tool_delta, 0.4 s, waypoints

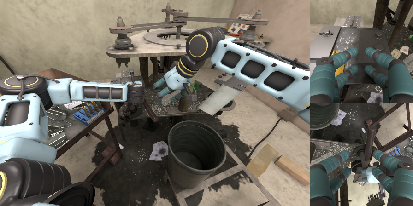R 40 273 361, -34 89 29, -89 -21 -41, 39, tips 19 -28 131, 19 28 131, -19 28 131, -19 -28 131. L -119 359 569, -21 41 89, 97 0 23, 11, tips 18 14 131, 19 -14 131, -19 -14 131, -19 14 131. Base. Head 29 40. Camera 571, 0 65 76, 100 0 0

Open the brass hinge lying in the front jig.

R500500500500500500501t500500500i500501500m500500500r500500500 L500487500t500500500i500500500m500499501r500500500 B500500500 E500500
